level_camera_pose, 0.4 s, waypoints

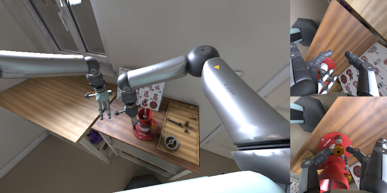R -78 557 338, 0 100 -1, -47 1 88, 40, tips 0 -30 145, 23 98 134, 0 28 146, -23 101 131. L -252 513 416, 0 100 1, -16 -1 99, 32, tips 0 26 145, 23 -102 129, 0 -24 147, -23 -102 129. Base. Camera 698, 0 71 70, 100 0 0
R480639335500600499453501588040t500500500i500500500m500500500r500500500 L437628354500600501484499599032t500500500i500500500m500500500r500500500 B500500500

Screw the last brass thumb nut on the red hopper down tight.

R481634335500600499453501588040i500504496r500501499 L437628354500600501484499599033i500501500m500499500r500499499
